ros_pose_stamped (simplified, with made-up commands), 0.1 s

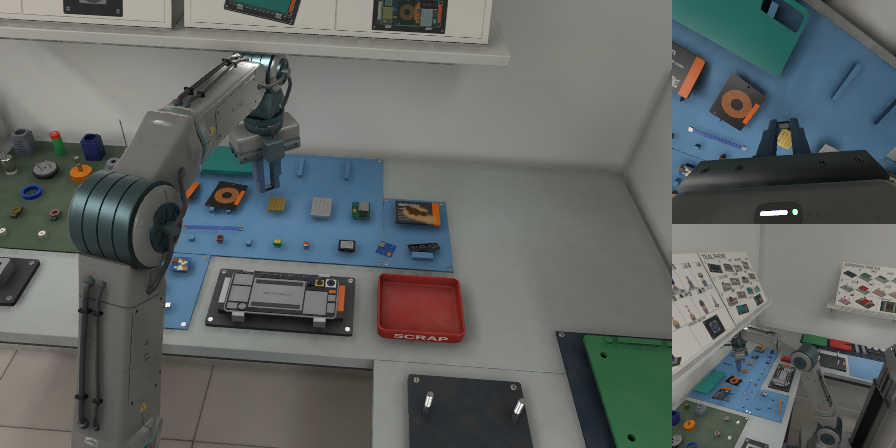R 549 -197 35, 0 0 -100, 41 -91 0, 17. Base. Camera -253 -221 666, 73 -9 -67, -10 -99 3
pose: {position: {x: 0.5488, y: -0.1974, z: 0.0353}, orientation: {x: 0.978, y: 0.209, z: 0.001, w: 0.001}}
gripper: {position: 0.0172}
base: {forward: 0.0000, left: 0.0000, turn_left: 0.000}

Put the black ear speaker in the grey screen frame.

pose: {position: {x: 0.5147, y: -0.2083, z: 0.0362}, orientation: {x: 0.962, y: 0.273, z: 0.001, w: 0.001}}
gripper: {position: 0.0132}
base: {forward: -0.0001, left: 0.0000, turn_left: 0.000}
